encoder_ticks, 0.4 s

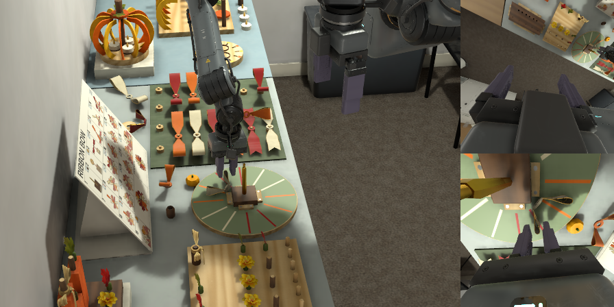R joints 69 21 -118 96 -60 -26 -102, 354 -119 43, 3 -8 -100, 100 -6 4, 25. L joints 6 142 7 110 -80 53 115, 345 440 624, 0 0 -100, 0 -100 0, 94. Torso joints 733. Base. Camera 838 1339 1255, -26 -76 -60, -94 34 -2
2836,2285,705,3141,1362,1752,891,25,2120,3669,2123,3299,1135,2654,3357,94,733,0,0,2048

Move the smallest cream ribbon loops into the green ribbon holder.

2822,2280,698,3118,1382,1750,873,18,2120,3669,2123,3299,1135,2654,3356,87,733,0,0,2048
